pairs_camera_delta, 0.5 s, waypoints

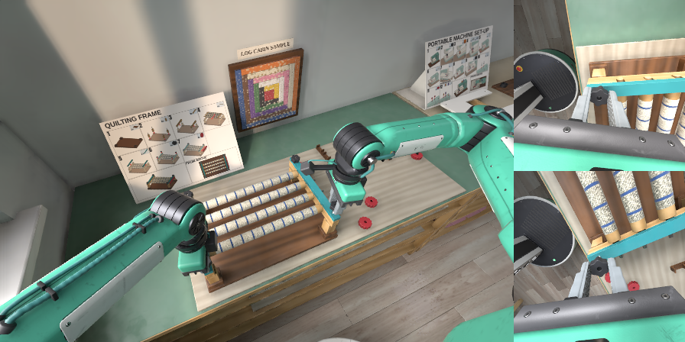R 208 88 625, 5 67 74, -12 -74 67, 27. L -124 214 562, 5 67 74, -13 -73 67, 26. Base. Camera 709, -5 -66 -75

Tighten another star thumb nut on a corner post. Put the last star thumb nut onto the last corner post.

R: position x=+1 y=+4 z=+5 rotation rx=+0.0 ry=-0.2 rz=+0.3 grip=-27 | L: position x=+0 y=+0 z=+0 grip=-26 | base forward=+0 left=+0 turn_left=+0.0
